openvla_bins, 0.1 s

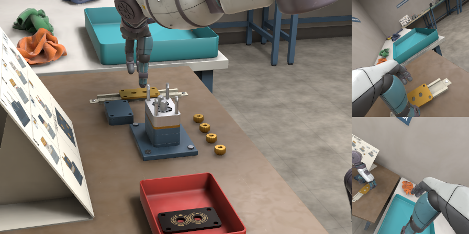R 56 -595 1699, -1 92 40, -99 4 -12, 119, tips 21 -14 152, 30 130 154, 6 130 155. L -97 -115 1536, -1 91 42, 24 41 -88, 78, tips 21 -9 153, 33 -107 155, 9 -107 154. Camera 585, 1 -92 -40

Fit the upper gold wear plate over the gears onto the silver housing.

128 128 128 128 128 128 255 128 128 128 128 128 128 128 128 128 128 130 129 128 128 128 166 128 128 128 128 128 128 128 128 128
